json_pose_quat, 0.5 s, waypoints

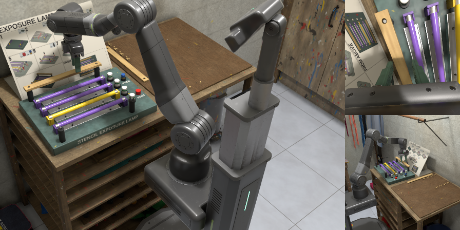R 622 127 131, 0 0 -100, -97 25 0, 40. Base. Camera -704 769 1135, 57 -50 -65, -63 -78 5
{"arm": {"position": [0.622, 0.127, 0.131], "rotation": [0.001, -0.614, 0.789, -0.001], "gripper": 0.040}, "base": [0.000, 0.000, 0.000]}

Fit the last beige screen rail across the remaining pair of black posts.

{"arm": {"position": [0.597, -0.004, 0.132], "rotation": [0.002, -0.367, 0.930, 0.002]}}
